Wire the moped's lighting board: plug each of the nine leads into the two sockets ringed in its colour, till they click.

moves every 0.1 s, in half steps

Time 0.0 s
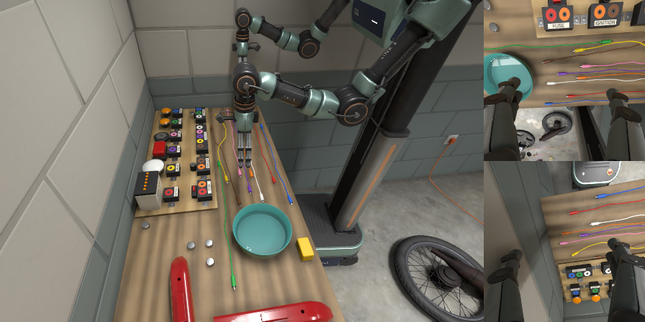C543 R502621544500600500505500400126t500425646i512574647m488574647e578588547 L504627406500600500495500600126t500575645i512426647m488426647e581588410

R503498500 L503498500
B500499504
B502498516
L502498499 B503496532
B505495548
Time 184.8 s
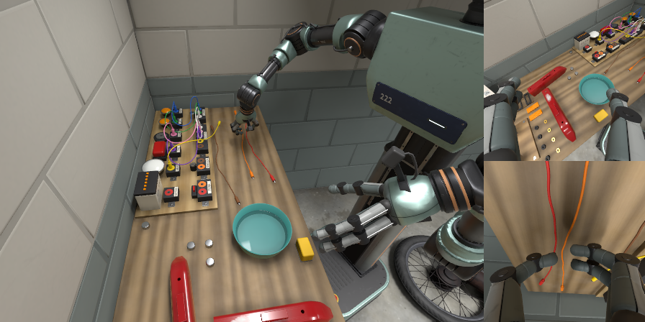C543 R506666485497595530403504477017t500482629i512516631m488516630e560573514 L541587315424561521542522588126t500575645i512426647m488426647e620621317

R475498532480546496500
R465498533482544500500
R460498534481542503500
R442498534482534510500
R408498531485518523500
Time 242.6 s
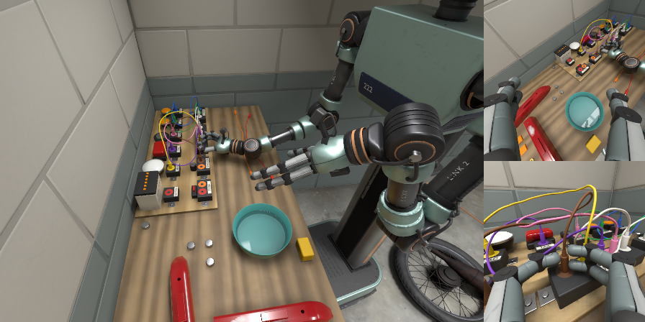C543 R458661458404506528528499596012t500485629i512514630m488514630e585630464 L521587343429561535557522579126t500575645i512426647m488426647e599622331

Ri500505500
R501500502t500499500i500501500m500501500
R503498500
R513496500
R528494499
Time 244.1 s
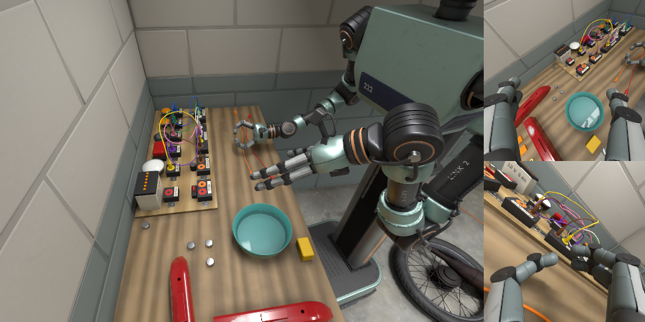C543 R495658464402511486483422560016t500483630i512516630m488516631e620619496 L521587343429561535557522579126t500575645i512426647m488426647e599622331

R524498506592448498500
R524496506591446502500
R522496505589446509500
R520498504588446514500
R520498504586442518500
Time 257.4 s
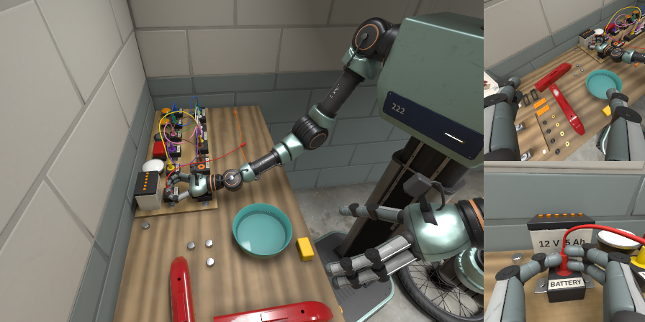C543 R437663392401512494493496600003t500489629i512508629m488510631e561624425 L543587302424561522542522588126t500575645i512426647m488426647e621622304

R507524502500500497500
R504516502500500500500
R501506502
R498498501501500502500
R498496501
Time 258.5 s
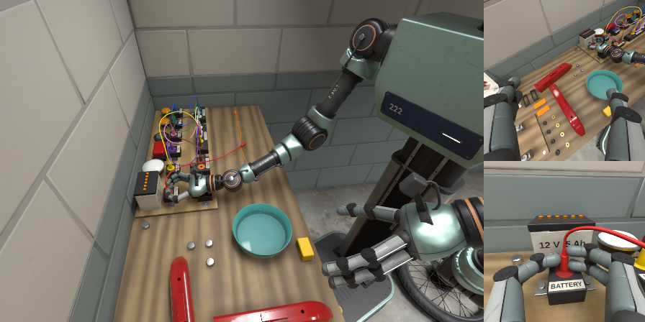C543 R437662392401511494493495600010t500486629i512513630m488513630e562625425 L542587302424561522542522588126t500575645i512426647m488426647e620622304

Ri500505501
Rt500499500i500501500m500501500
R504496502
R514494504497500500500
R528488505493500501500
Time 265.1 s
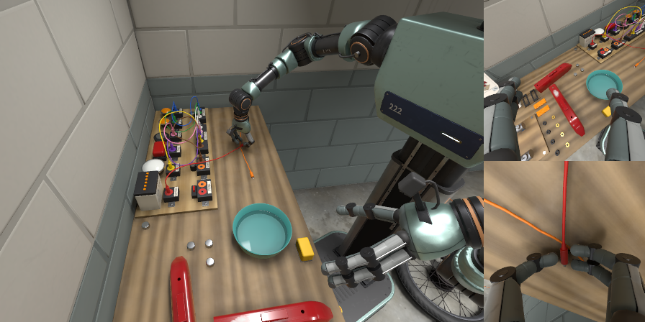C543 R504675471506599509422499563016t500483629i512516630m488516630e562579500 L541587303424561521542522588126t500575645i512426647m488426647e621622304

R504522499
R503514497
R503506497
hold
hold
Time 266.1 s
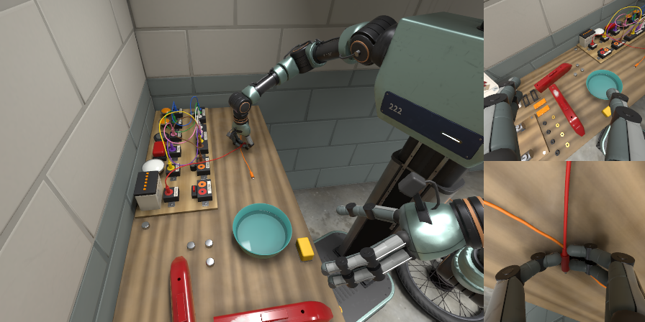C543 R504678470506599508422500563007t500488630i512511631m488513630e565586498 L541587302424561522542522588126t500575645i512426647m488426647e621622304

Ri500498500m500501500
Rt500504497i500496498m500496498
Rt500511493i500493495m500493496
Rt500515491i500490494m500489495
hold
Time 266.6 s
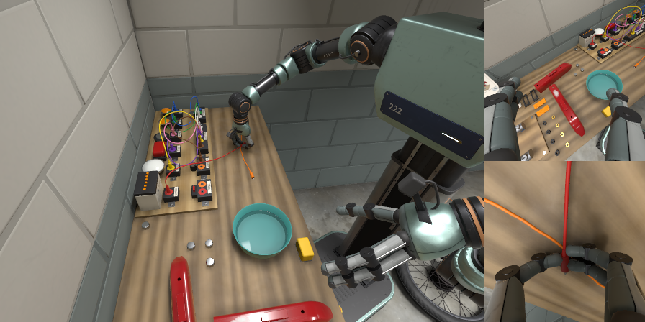C543 R504678470506599508422500563005t500489628i512510630m488511629e565586498 L541587302424561522542522588126t500575645i512426647m488426647e621622304

Rt500512493
Ri500489494
Rm500489495
R504496499
R507486496502500499500
R515476487502498496500
R534472463500496494500
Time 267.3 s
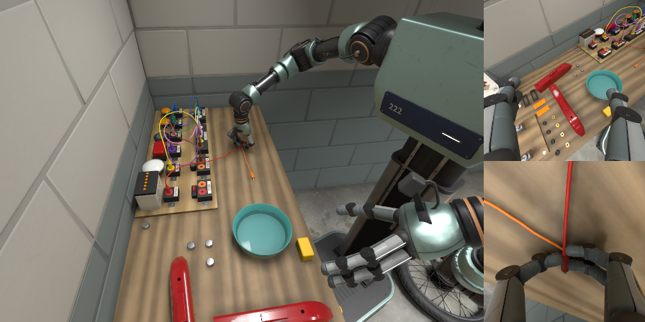C543 R505676469507599508422500562004t500489629i512509630m488511630e564583499 L541587303424561521542522588126t500575645i512426647m488426647e621622304

R553476439498496494500
R566486407492496496500
R565490382485496497500
R545486365474496501500
R517480362464494507500
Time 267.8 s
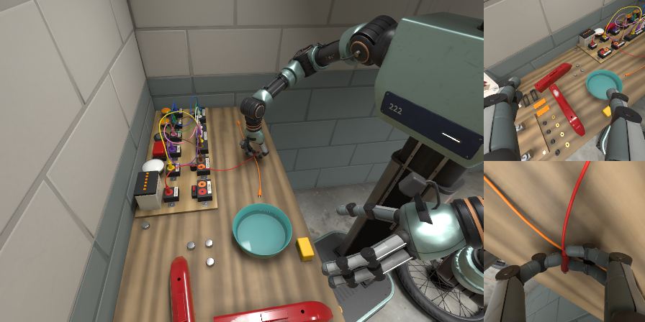C543 R519672445510600499420509559004t500489629i512509630m488511630e569591497 L542587302424561521542522588126t500575645i512426647m488426647e621622304

R490476374448492516500
R470474394434488522500
R461474420431490530500
R457476440433496533500
R454478452437502537500
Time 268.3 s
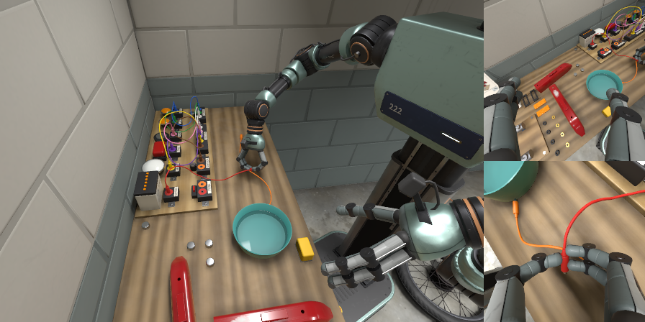C543 R511666418493586449412519544004t500489629i512509630m488511630e570588499 L541587302424561522542522588126t500575645i512426647m488426647e621622304

R451480458447510542500
R448480463452518546500
R445480463458522546500
R436482462464524544500
R431480459468524540500
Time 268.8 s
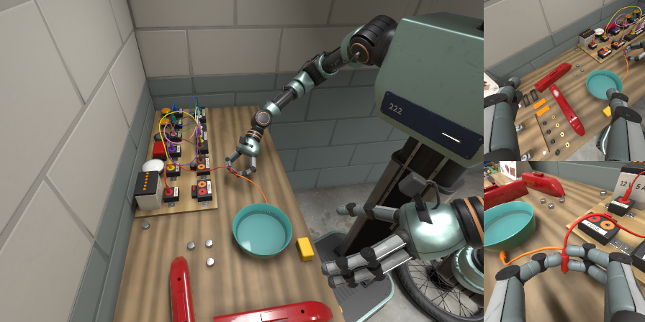C543 R496660407457550424414504552004t500489629i512509630m488511630e580600494 L542587302424561521542522588126t500575645i512426647m488426647e621622304

R420480455469524537500
R407480453469522534500
R409482454474516528500
R420486458480510520500
R442492468486504512500
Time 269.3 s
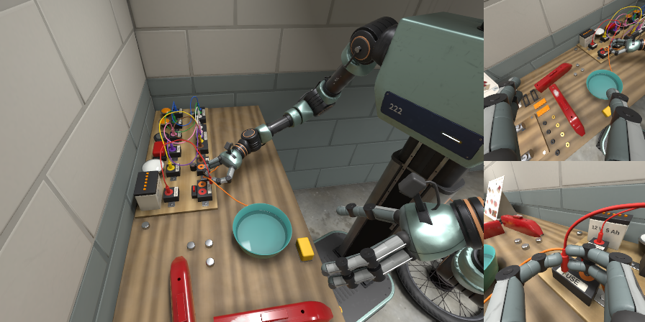C543 R473656395436516425424498565004t500489629i512509630m488511630e579620470 L541587302424561521542522588126t500575645i512426647m488426647e620622304

R466498479492502506500
R484500487
R496500495
hold
hold
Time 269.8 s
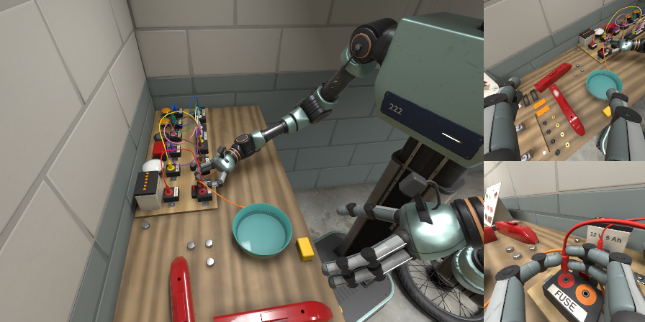C543 R468656392435512425424498566004t500489629i512509630m488511630e576622464 L542587302424561522542522588126t500575645i512426647m488426647e621622304

hold
hold
hold
R500502500t500515490i500487492m500487493
R500508500499500498500t500520486i500483489m500483490
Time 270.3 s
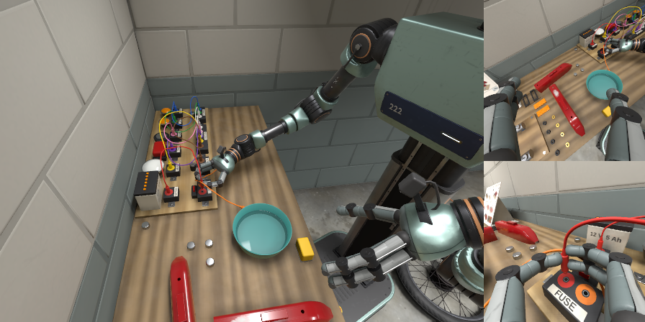C543 R468656392435512425425498566004t500489629i512509630m488511630e576622463 L542587302424561522542522588126t500575645i512426647m488426647e621622304

R500514500t500520485i500482489m500482489
R503514500499500498500
R503514500t500520484i500482488
R503514500
R501514502i500482488m500481489
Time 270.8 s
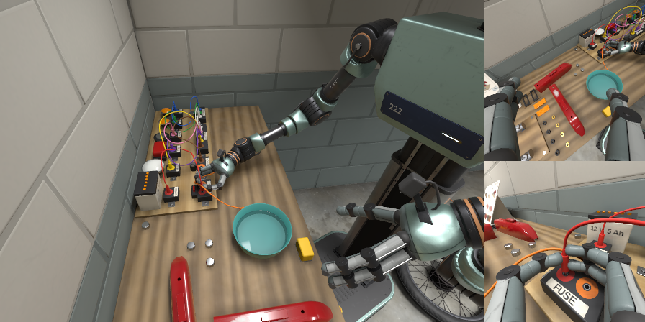C543 R468660392435512425425499566004t500490629i512509631m488511630e575623461 L542587302424561522542522588126t500575645i512426647m488426647e621622304

R503518503
R504522505502502499500
R504528507502502496500
R506532510503502495500
R508530512503502495500
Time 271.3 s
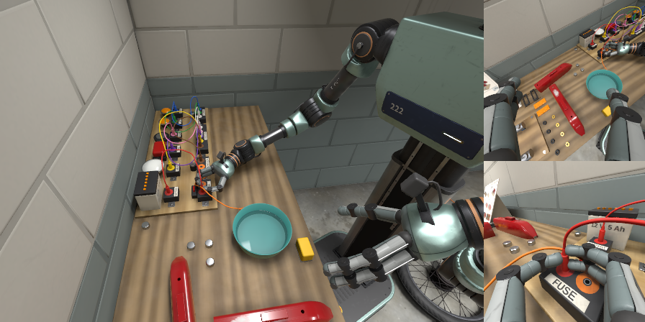C543 R468662392435512425425500566003t500490629i512509630m488511631e574623459 L542587302424561522542522588126t500575645i512426647m488426647e621622304

R506532513
hold
hold
hold
hold
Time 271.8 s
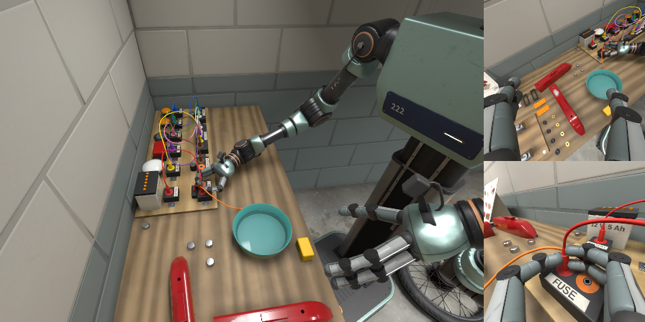C543 R468663392435512425425500566004t500490629i512509630m488511631e574623459 L542587302424561522542522588126t500575645i512426647m488426647e621622304

hold
R505522509
R504512505502502499500
R501504502500500500500
R500496500498500501500
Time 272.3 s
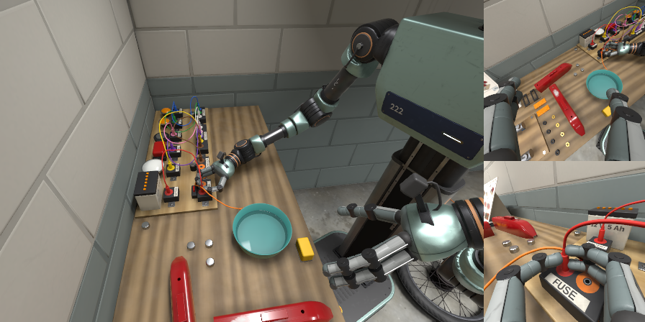C543 R468662392434513426425499566003t500489629i512509630m488511631e575624460 L542587302424561522542522588126t500575645i512426647m488426647e620622304

R500494500498500501500
R502494499t500521484i500482488m500481488
Rt500515489i500487492m500486491
Rt500503496i500498497m500497496
Rt500495501i500506500m500504500
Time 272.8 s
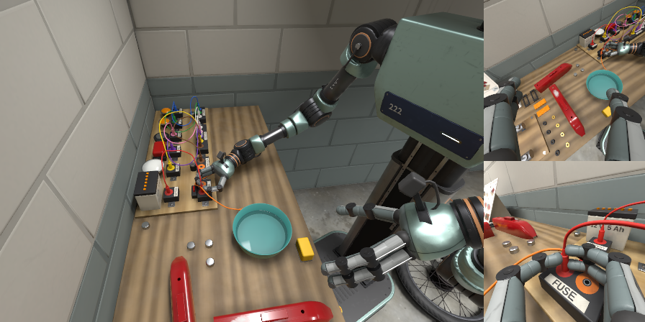C543 R467662392434512426425499566004t500489629i512509631m488511631e575624460 L541587302424561522542522588126t500575645i512426647m488426647e620622304

Rt500493501i500507500m500505500
Rt500493501i500508500m500505500
Ri500504500m500504500
Rt500499500m500501500
R503498503
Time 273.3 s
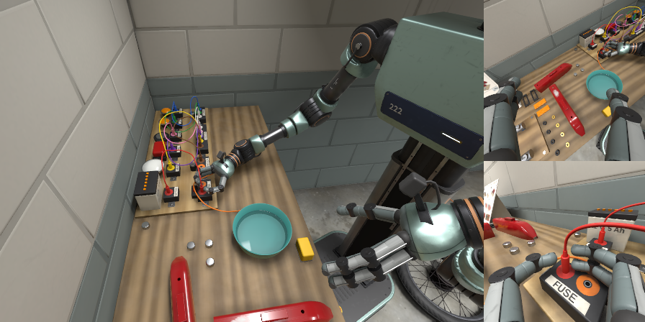C543 R467662392434512425425499566018t500482629i512517630m488517630e575624460 L542587302424561522542522588126t500575645i512426647m488426647e621622304

R513498510i500499500
R528496518503498497500t500501500
R556494529505496496500
R579492540507496496500
R602496555511494491500
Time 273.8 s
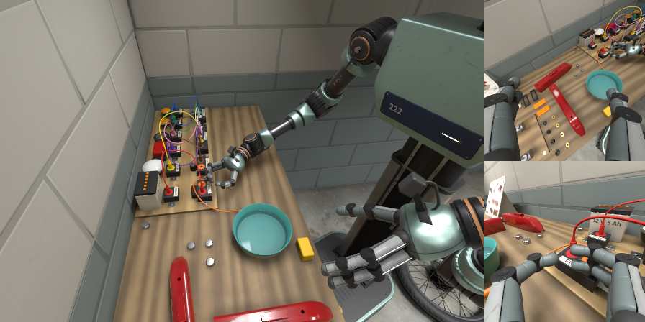C543 R480661399436517425423499564016t500483629i512516630m488516630e582620470 L541587302424561522542522588126t500575645i512426647m488426647e621622304

R615498568514488486500
R618504581514474483500
R612510591511462482500
R596512604508450488500
R580510616507444489500
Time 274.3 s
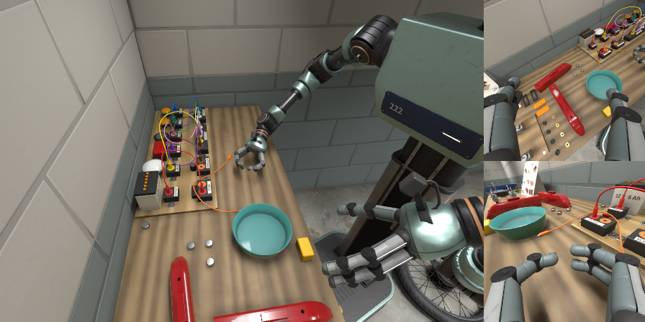C543 R509664422465533412408504539016t500483629i512516630m488516630e585595498 L542587302424561522542522588126t500575645i512426647m488426647e621622304

R569508633514444488500
R555508642521452488500
R539506648528458487500
R522504649534462487500
R505500654541464486500
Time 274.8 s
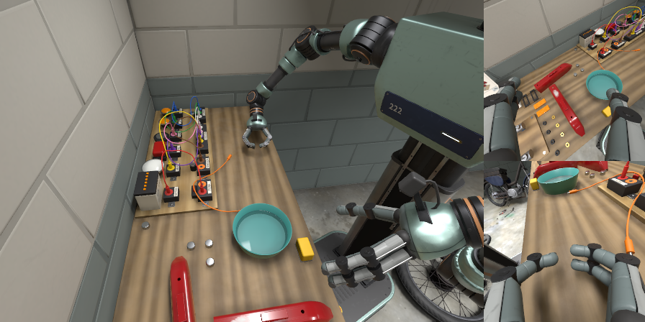C543 R520666458505555417401512502016t500483629i512516630m488516630e570574505 L542587303424561522542522588126t500575645i512426647m488426647e621622304

R492498651549468487500
R481498650555474490500
R472498652560478496500
R462496650562482502500
R457494644562484508500
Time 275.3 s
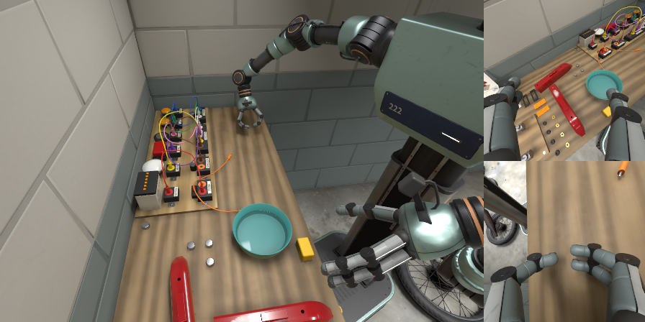C543 R514667497522586455402520490016t500483629i512516630m488516630e559565503 L541587303424561522542522588126t500575645i512426647m488426647e621622304

R449494643561484514500
R444496642559484520500
R442498633555486527500
R446500622547490531500
R455506599534494531500
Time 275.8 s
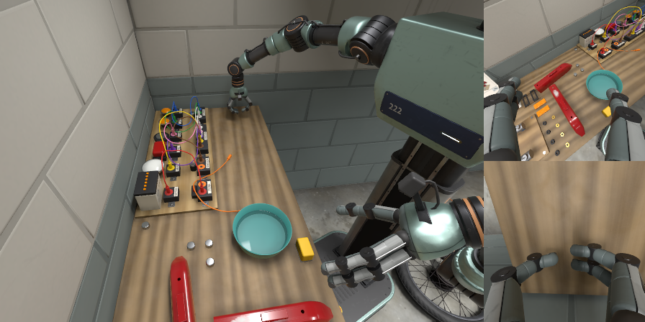C543 R500667531506600499401506485016t500483629i512516630m488516630e557565502 L541587303424561522542522588126t500575645i512426647m488426647e621622304

R463512576523498530500
R475514550514500522500
R489514528507502515500
R498510510
R503504503503500503500
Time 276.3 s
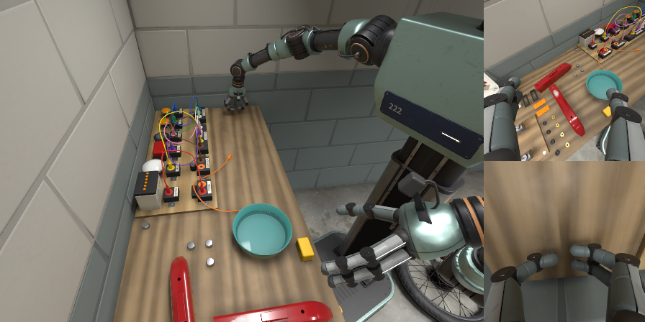C543 R495671540492599508401493485016t500483629i512516630m488516630e559573501 L541587303424561522542522588126t500575645i512426647m488426647e621622304

hold
hold
R511492491499500496500
R523488481497500487500
R543488455492504472500
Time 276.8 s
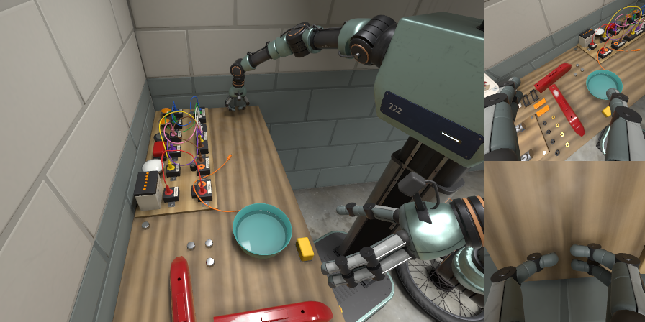C543 R497670538498600507401499485016t500483629i512516630m488516630e559571502 L541587303424561521542522588126t500575645i512426647m488426647e621622304

R561490427490508461500
R574492398495514451500
R577494377504518449500
R571496364518518459500
R558494364528514474500
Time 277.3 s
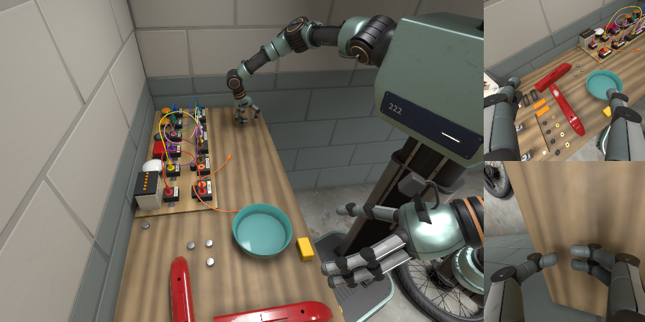C543 R515670509535593509407536499016t500483629i512516630m488516630e557566502 L541587302424561521542522588126t500575645i512426647m488426647e621622304

R544492363533510493500
R528490360530508511500
R509488356519510529500
R489488352507514542500
R461488355496520548500
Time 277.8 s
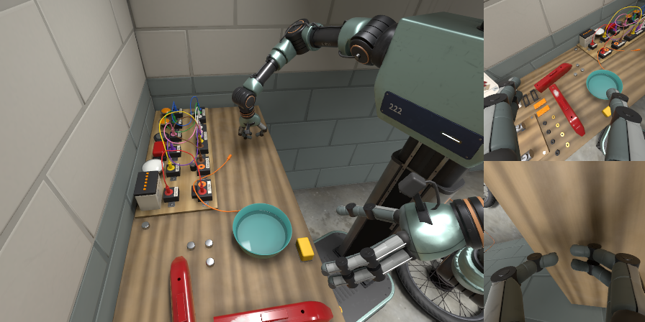C543 R517667473519595523402516514016t500483629i512516630m488516630e558568502 L541587302424561521542522588126t500575645i512426647m488426647e621622304

R437492367489526546500
R417494390484528537500
R408500407485528529500
R413506438487520519500
R428514456489514512500
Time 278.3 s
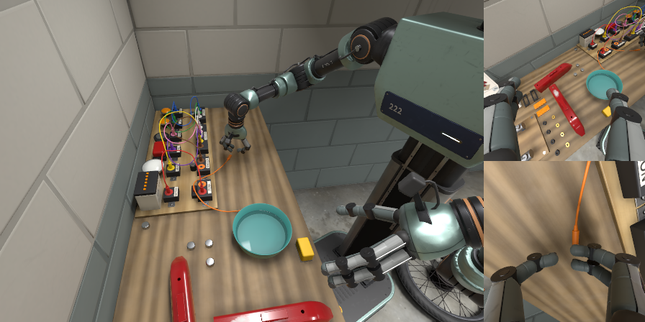C543 R494668449497599510406494534016t500483629i512516630m488516630e564600487 L541587302424561521542522588126t500575645i512426647m488426647e620622304

R453516479
R475516489495502504500
R490510498
hold
hold
hold
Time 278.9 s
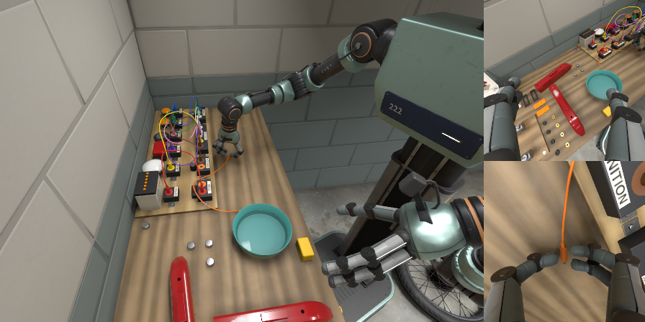C543 R489671447495600507407493536016t500483629i512516630m488516630e562606480 L542587303424561521542522588126t500575645i512426647m488426647e621622304

R503508503
R503518503
R503526503500498500500
R503526500
R503522500
